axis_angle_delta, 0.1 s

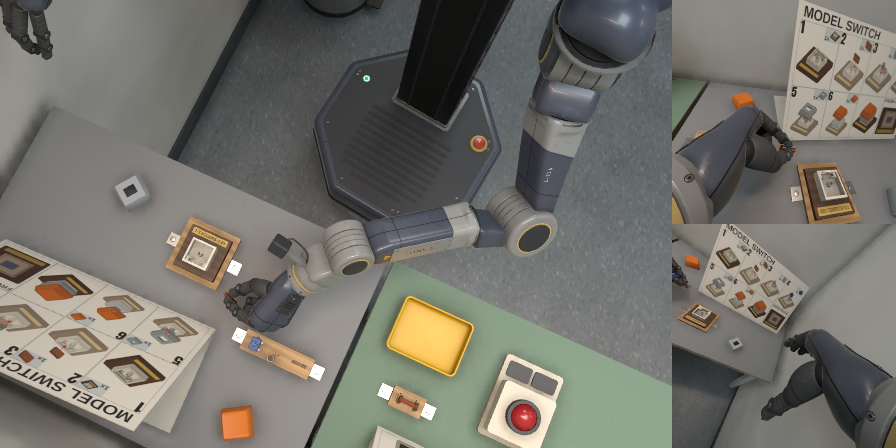R 410 -427 334, 0 0 -100, 100 0 0, 96, tips 15 -12 123, 21 106 124, 4 106 125, -13 107 122, -28 104 102. L 622 -57 86, 22 -73 -65, -96 -30 1, 0, tips 14 -39 123, 19 -52 126, 6 -44 64, -10 -41 57, -22 -41 52. Base. Camera 594 125 1171, -15 -9 -98, -53 85 0

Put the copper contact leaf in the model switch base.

right position: 0.0 0.0 0.0; rotation: -0.44 -0.89 -0.11 0.1
left position: -1.0 -4.8 0.2; rotation: -0.33 -0.68 0.65 0.1; gripper: 0.0; thumb: 0.6 -1.8 -0.7; index: 0.1 1.9 -0.9; middle: 0.0 -0.1 -0.1; ring: -0.1 -0.1 -0.1; little: 0.0 -0.1 -0.1
base: 0.0 0.0 0.0
